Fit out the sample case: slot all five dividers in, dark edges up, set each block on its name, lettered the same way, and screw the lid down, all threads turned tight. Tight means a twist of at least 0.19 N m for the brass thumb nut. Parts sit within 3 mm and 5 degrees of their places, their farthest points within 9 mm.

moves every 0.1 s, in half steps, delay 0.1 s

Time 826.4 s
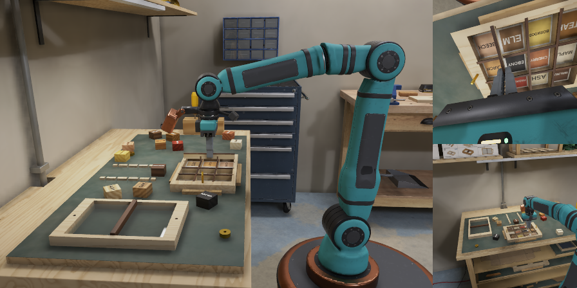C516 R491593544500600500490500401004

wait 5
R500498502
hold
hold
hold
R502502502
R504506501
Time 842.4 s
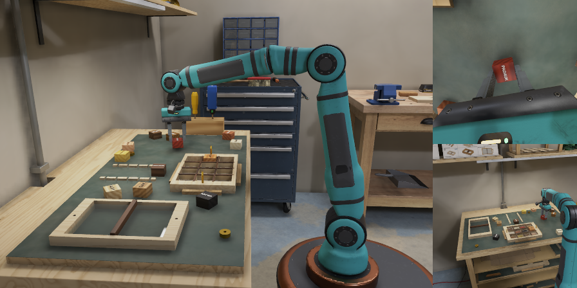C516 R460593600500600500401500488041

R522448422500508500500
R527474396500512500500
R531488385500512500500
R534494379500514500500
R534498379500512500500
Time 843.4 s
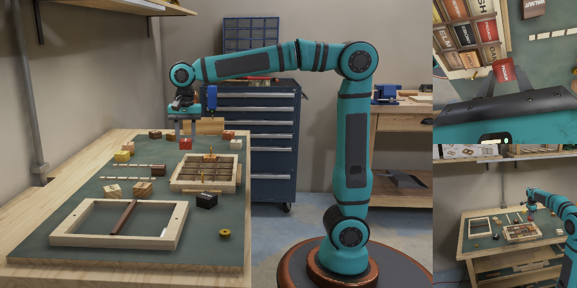C516 R471585557499600500400499504041

R523514414498510498500
R517512443498506500500
R510506469
hold
hold
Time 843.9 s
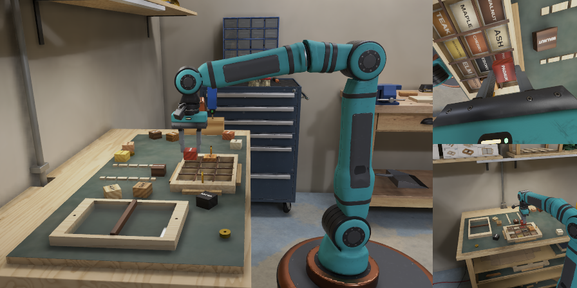C516 R476587539500600500401500511041

hold
R502506502
R502514502
R502526502
R502534500
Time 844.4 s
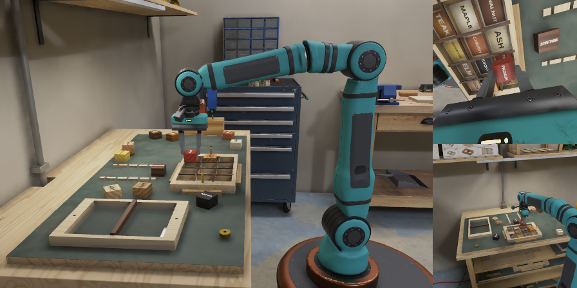C516 R476590539500600500401500510041

R502536500
R502534500
R504526501
R502516500
R502506500
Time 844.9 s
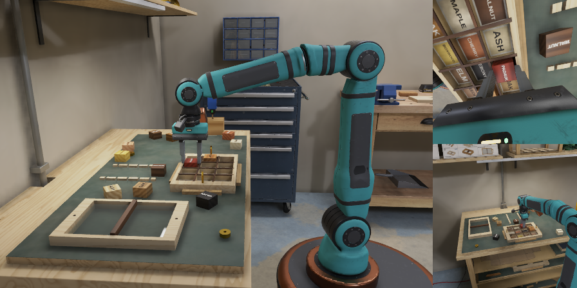C516 R476597539500600500401500510041

R502500500500500500504
hold
hold
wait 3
R500482500
R498468498
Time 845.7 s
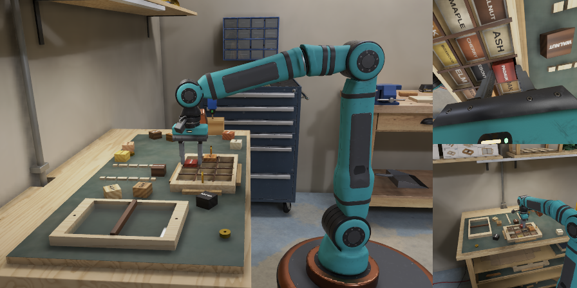C516 R476597539500600500401500510045

R479460496
R458464493
R423478485500498500500
R397490478500496500500
R389500476
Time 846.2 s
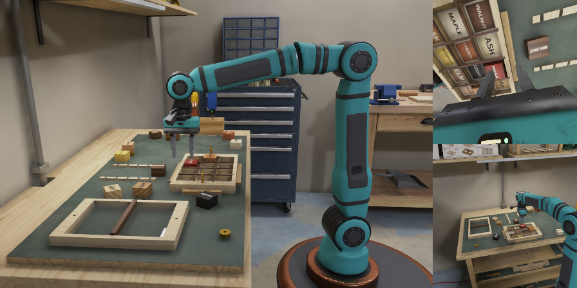C516 R464591537500600500400500510045

R400504480500496500512
R432504486
R464504493
R487502497
hold
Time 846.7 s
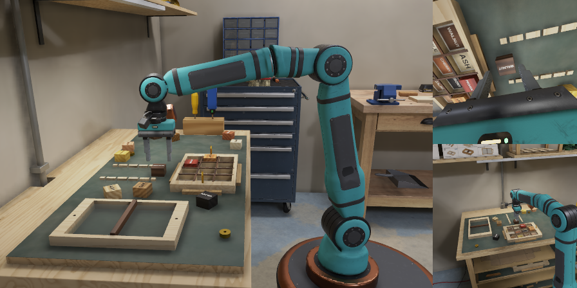C516 R449592534500600500400500508057

hold
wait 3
R502508502
R502518502
R500528502
R500530502
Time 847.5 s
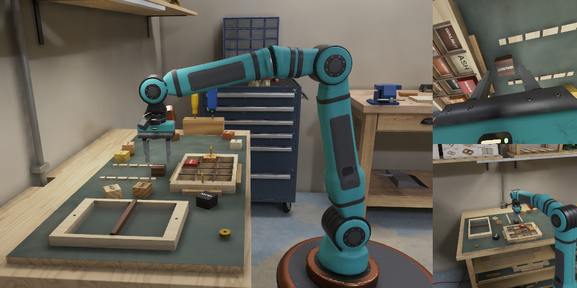C516 R449594534500600500400500508057

R502524502
R502516502
hold
hold
R502498500
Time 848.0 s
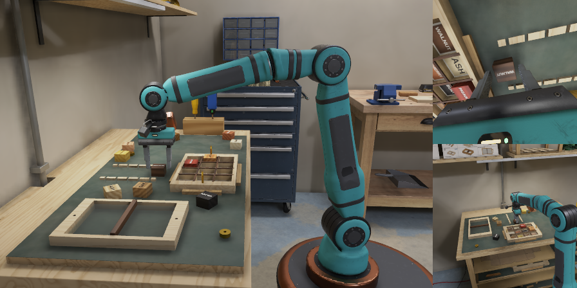C516 R449599534500600500400500508057

R502498500500500500482
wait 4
R502496502500500500497
hold
hold
R502498500
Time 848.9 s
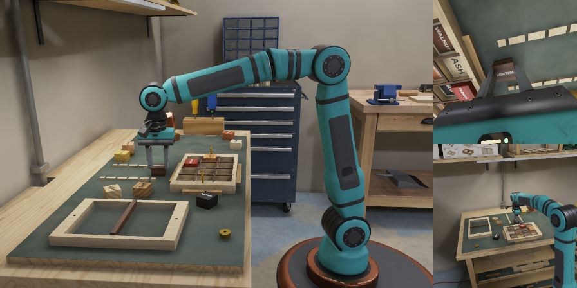C516 R449599534501600500400500508041

R502496500
R502484500
R502468500500498502500
R507442496500492502500
R512426489500480500500
R526434478500456500500
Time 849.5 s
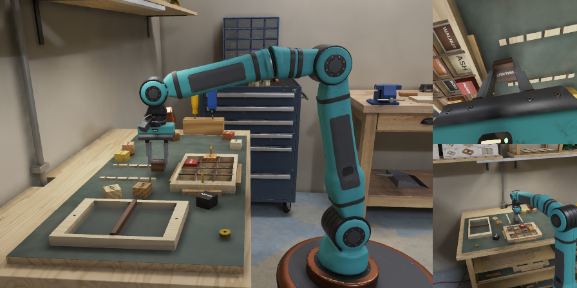C516 R450593534500600500400500505041

R538458466500432500500
R550480455498412500500
R554492448498402500500
R556496445500398500500
R556498445500396500500
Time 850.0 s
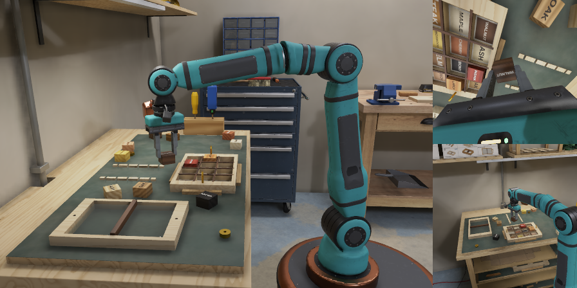C516 R459586524500600500418500443041

R556498445500396500500
R556500447498398500500
R551502453498408500500
R543506462498424500500
R528506476500450500500
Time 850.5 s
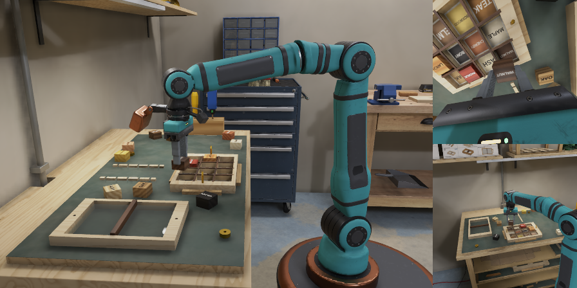C516 R470587513500600500477500403041

R516504487500472500500
hold
hold
hold
R502506502
R502514502
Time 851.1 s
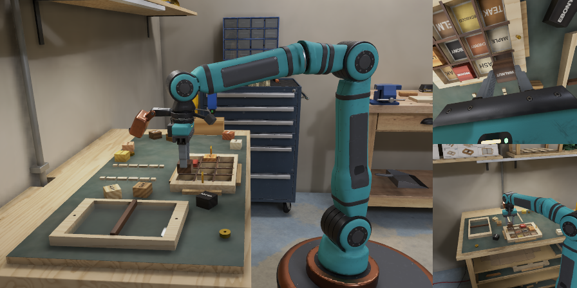C516 R472587511500600500489500401041

R502526502
R502534502
R502538502
R502534502
R502524502
